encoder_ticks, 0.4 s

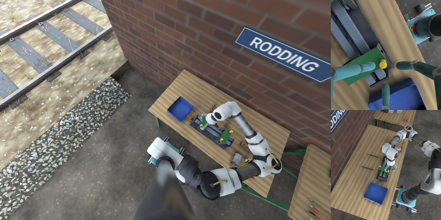R joints 76 43 -74 116 -94 98 132, 392 -78 215, -3 5 -100, -50 86 6, 47, tips 0 -30 199, 26 15 200, -26 14 200. Torso joints 470. Base. Camera 23 42 1119, 28 22 -93, 61 -79 0
2915,2535,1205,3368,979,3161,3546,47,0,-30,199,26,15,200,-26,14,200,470,0,0,2048

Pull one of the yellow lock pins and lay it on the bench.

2916,2532,1204,3367,979,3162,3547,47,0,-30,200,26,15,200,-26,15,200,470,0,0,2048
